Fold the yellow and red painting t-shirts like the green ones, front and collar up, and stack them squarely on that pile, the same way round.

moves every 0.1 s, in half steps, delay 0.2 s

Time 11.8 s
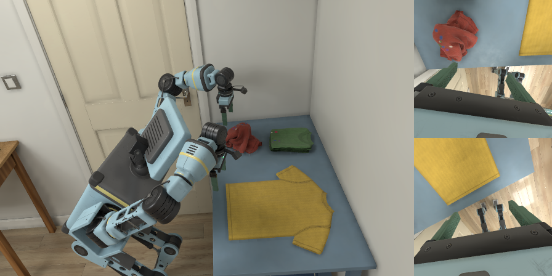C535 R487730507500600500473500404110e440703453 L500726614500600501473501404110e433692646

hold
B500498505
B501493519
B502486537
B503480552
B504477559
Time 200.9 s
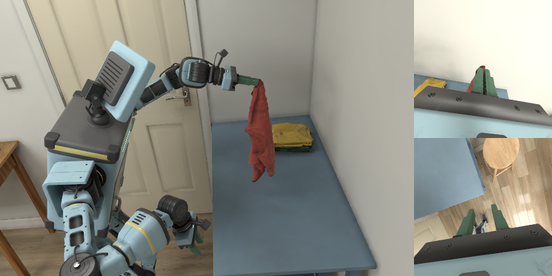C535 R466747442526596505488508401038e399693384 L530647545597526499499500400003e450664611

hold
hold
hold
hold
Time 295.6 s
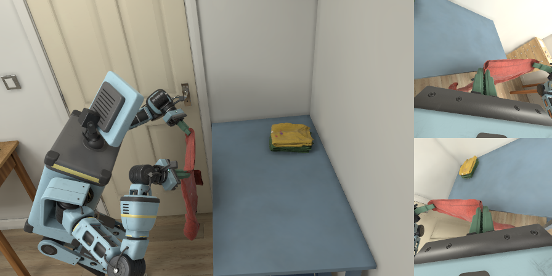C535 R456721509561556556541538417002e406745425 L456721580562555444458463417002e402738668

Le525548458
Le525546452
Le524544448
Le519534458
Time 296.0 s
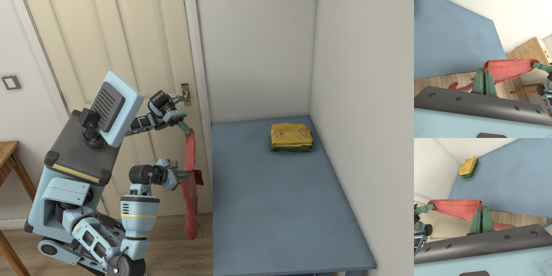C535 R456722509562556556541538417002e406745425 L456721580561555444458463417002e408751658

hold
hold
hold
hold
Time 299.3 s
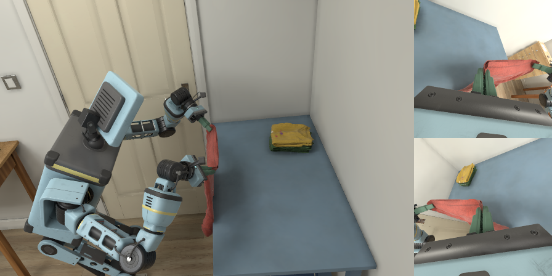C535 R481721510561556555540538417002e414744435 L481721582561556444459462417002e416752647

R511502491 L511500493
L506500497
hold
hold
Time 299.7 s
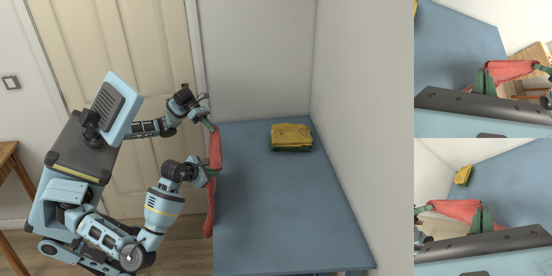C535 R484721508561558554539538416002e415742435 L484721580560558445460462417002e418751644

hold
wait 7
R498500500 L496500500 B501500500
R494500501 L494500501 B503500500
R492500501 L492500503 B505499500
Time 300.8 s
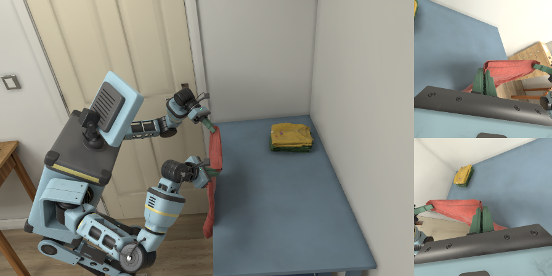C535 R484721508561558554539538416002e415743435 L485721580560558445460462417002e418751644

R490500501 L490500503 B506499500
R484500500500500502500 L486500500 B507499500
R480500502 L480498502 B509499500
R480498502 L477498504 B511499500
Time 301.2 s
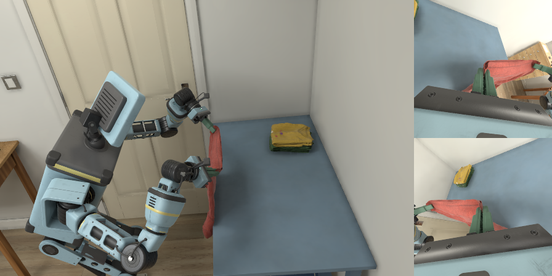C535 R484721508561558554539538416002e416743434 L485721580561558445460462416002e419751644

R480500502 L477500504502500502500 B512499500
R475500503 L475502503 B512499500
R472500503 L472500503 B513499500
R470498503 L469500505 B515498500
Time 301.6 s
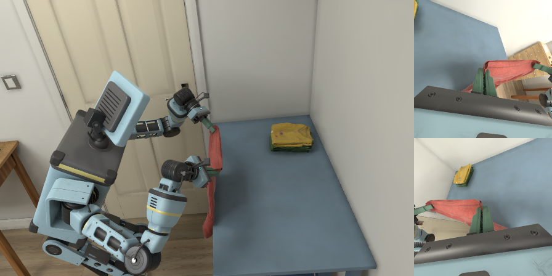C535 R484721508561558554539538416002e420743432 L484721580560558445460462416002e423752645

R471500505 L471500505 B516498500
R472502503e491496487 L472500503 B516498499
R467500505 L467500505 B515498499
R465498504 L465500504 B515499500
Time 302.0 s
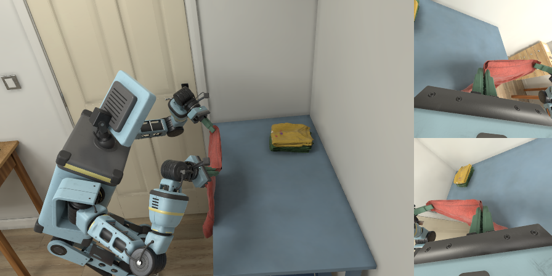C535 R484721508561558554539538416002e425743430 L484721580560558445461462416002e427753647

R467498505 L467500505 B516499500
R471500505 L471500505 B516498500
R474502503 L471500505 B515498500
R470500501 L470498503 B514498500
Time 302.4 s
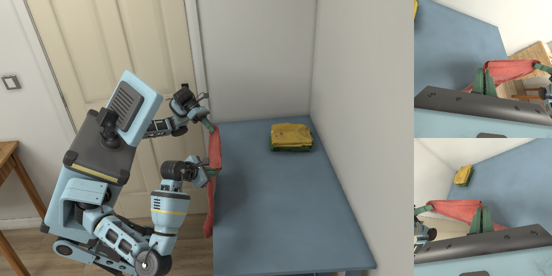C535 R483721508561558554539538416002e430743427 L484721580560558445460462416002e432753649

R469498505 L472500503 B514499500
R475500503 L475500503 B513499500
R480500502 L479500506 B512499500
R480500502 L477500504 B510499500
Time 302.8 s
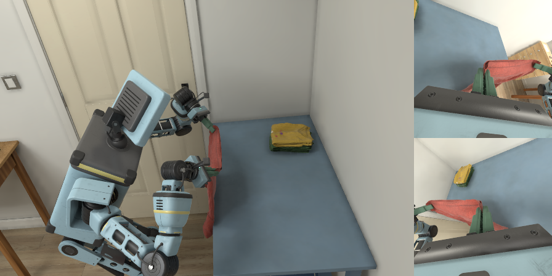C535 R484721508561558554539538416002e436743425 L484721580560558445460462416002e437754650

R482498502 L480500502 B508499500
R484498502 L484500502 B507499500
R488500501 L490498501 B506499500
R492502501 L494500501 B505499500
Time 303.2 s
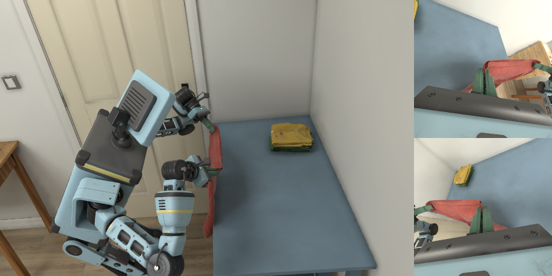C535 R484721508561558554539538416002e440742424 L484721580560558445460462416002e441754651

L494500501
hold
R498498500
hold
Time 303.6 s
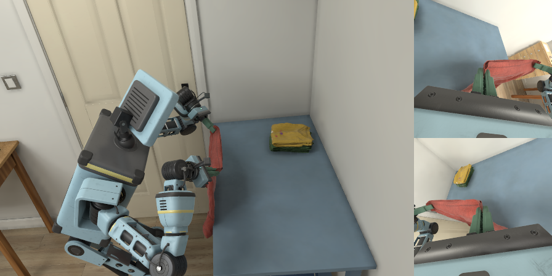C535 R484721508561558554539538416002e442742423 L485721580560558445460462416002e442754651

hold
hold
hold
R508502499 L508500499
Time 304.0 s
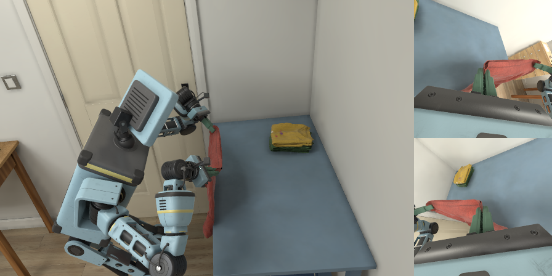C535 R484721508561558554539538416002e441742423 L484721580560558445460462416002e442754651

R518504498500500502500 L518502498500500502500
R526506497500500504500 L528506497502500504500
R535506496500502504500 L535508496502498504500
R539510494500502504500 L539510494
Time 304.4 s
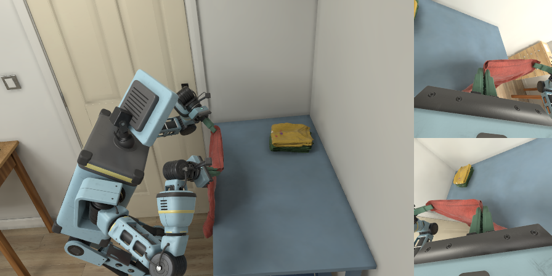C535 R487722508560559554538538416002e442743424 L487721580559559445461462416002e443754650

R541510494500500504500 L541512494500498504500
R541512496498500504500 L541514496
R539514496498502504500 L541512496502498504500
R539516496500502504500 L538514498501498506500
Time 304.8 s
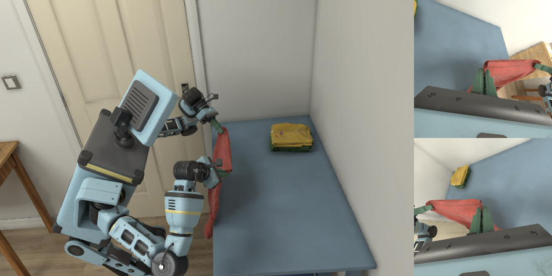C535 R494723507558561554537539416002e443743425 L494723579558561446463461416002e445754648

R539516496499502506500 L538516498
R538518498499502506500 L538518498502498504500
R538518498500502504500 L538520498501498506500
R538522498498502504500 L536520498501498506500
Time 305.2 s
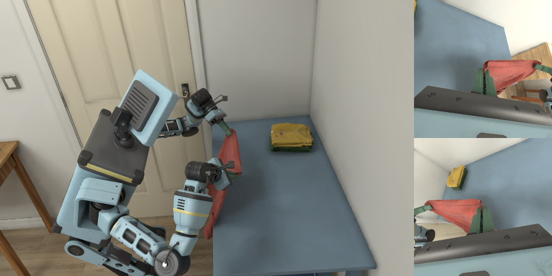C535 R503727506556564553535540415002e445744428 L503726578556563447465460415002e446754645

R536524498497502506500 L536524500502498504500
R534526498497502506500 L536526500502498504500
R534526498499502506500 L536526500501498506500
R534528498499502506500 L534526500501498506500
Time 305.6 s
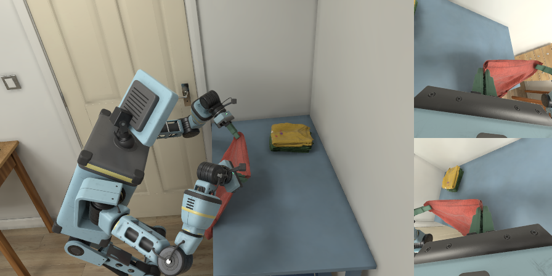C535 R511732506554566551532540414002e447745431 L512731578554566448467460414002e448754643

R534528500497502506500 L532528499502498504500
R532528499497502506500 L530530499502498504500
R530528499 L530530501503500506500
R528532499500502504500 L530532501
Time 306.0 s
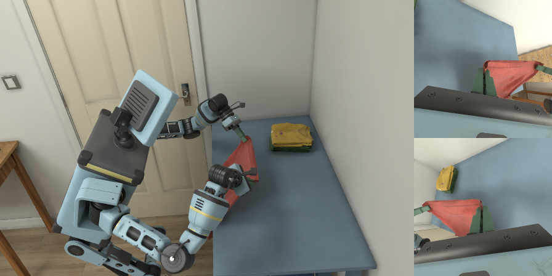C535 R519738506552570550530540413002e448746434 L519737577552569449470459414002e449755640

R528534499498502504500 L528532501502498504500
R526534501498502504500 L526534501502496504500
R526534501498502504500 L526534501502498504500
R526536499498502504500 L526536501502498504500
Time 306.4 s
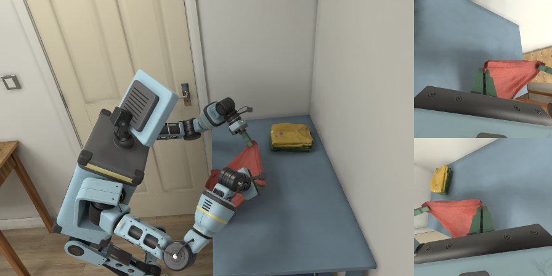C535 R526745506550572549528540413002e450748437 L526744577549572451472460413002e450755637

R524536501498502504500 L524536503502498504500
R524536501498502504500 L524536503504498504500
R524536501498502504500 L524536503
R522538500498502504500 L522536502502498502500
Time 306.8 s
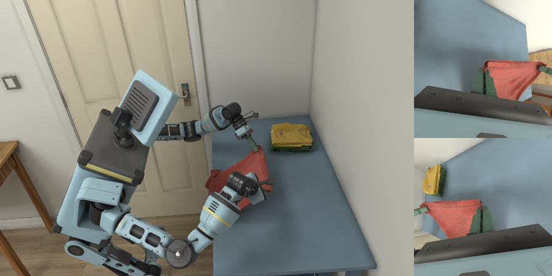C535 R531752506548574547525540412002e451750440 L532752578547574452474460412002e451757635

R520538502498502504500 L522536502504498502500
R520536500498502504500 L520534502504498502500
R518532500498502504500 L518532502504498502500
R512526499498502502500 L514526501502498502500
